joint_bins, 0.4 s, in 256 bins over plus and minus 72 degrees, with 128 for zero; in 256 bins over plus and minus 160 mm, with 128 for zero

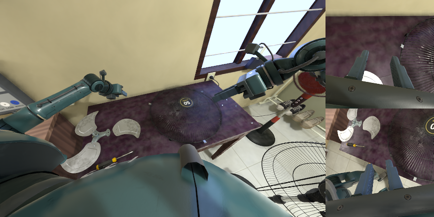R joints 82 59 -72 115 -69 66 -4, 419 -115 1137, 7 66 -75, 86 -42 -29, 24. L joints 33 61 -39 100 52 -58 -138, 548 362 952, 59 -7 -81, 14 -97 18, 43. Torso joints 471. Base. Head 11 49. Camera 106 16 1396, 65 13 -75, 20 -98 0

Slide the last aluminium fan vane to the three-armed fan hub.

121 129 133 126 134 125 95 57 119 127 138 120 149 134 156 102 128 128 128 128 128 128
